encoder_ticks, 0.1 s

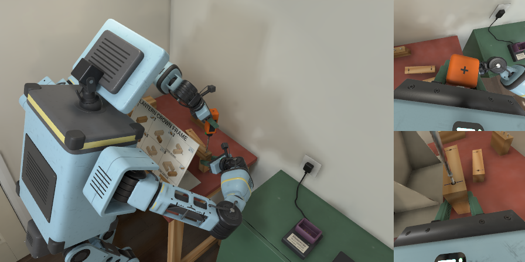R joints 75 49 -71 86 -52 55 -79, 512 -153 71, 1 87 -50, 100 -2 0, 38. L joints 135 -2 -102 86 -101 61 -111, 525 -150 294, 56 -29 -77, -46 -89 0, 42. Torso joints 461. Base. Camera -239 -782 1072, 55 52 -65, 73 -67 8
2905,2605,1243,3028,1455,2670,1153,38,3579,2022,891,3025,904,2745,785,42,461,0,0,2048

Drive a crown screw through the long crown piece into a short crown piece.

2909,2604,1244,3027,1456,2676,1152,1,3567,2018,874,3030,878,2727,802,32,460,0,0,2048
